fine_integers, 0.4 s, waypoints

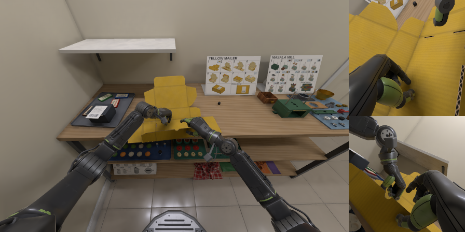R 508 -56 85, 55 56 -63, 44 45 78, 32, tips 13 16 124, 15 81 126, 6 44 74, -10 40 66, -22 39 60. L 601 43 19, 9 -8 -99, -77 63 -12, 3, tips 14 -34 124, 16 -60 126, 6 -44 75, -10 -40 66, -22 -39 60. Base. Head 0 43. Camera 104 -1 542, 73 0 -68, 0 -100 0
50841,-5587,8478,9669,23825,11363,3165,1312,1596,12398,1505,8147,12550,605,4376,7443,-976,3996,6621,-2159,3935,5986,60143,4259,1907,-13244,27901,-1784,278,1418,-3418,12379,1553,-6021,12557,617,-4372,7455,-1015,-4033,6618,-2161,-3894,5986,0,0,0,13,7506

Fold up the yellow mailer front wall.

44079,-8946,7454,11021,24947,11242,3536,1472,1181,12494,1502,8161,12551,607,4377,7453,-977,3997,6630,-2147,3935,5993,59588,4470,458,-13319,28007,-1580,2653,2022,-1023,12679,1557,-6094,12561,613,-4340,7501,-1047,-4036,6615,-2135,-3872,6023,-17,-3,1,10,7505
